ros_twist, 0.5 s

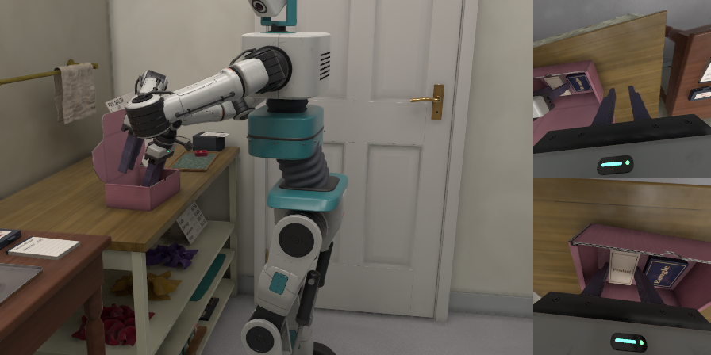R 533 -78 20, 35 0 -94, 0 100 0, 57. L 469 182 166, 37 0 -93, -1 100 0, 31. Base. Camera -331 1634 577, 25 -93 -26, -97 -26 1

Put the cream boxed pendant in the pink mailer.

right_twist: {linear: {x: 0.000, y: -0.001, z: -0.001}, angular: {x: 0.00, y: 0.00, z: 0.00}}
right_gripper: {position: 0.072}
left_twist: {linear: {x: 0.000, y: 0.000, z: 0.000}, angular: {x: 0.00, y: 0.00, z: 0.00}}
left_gripper: {position: 0.031}
cmd_vel: {linear: {x: 0.000, y: 0.000}, angular: {z: 0.000}}
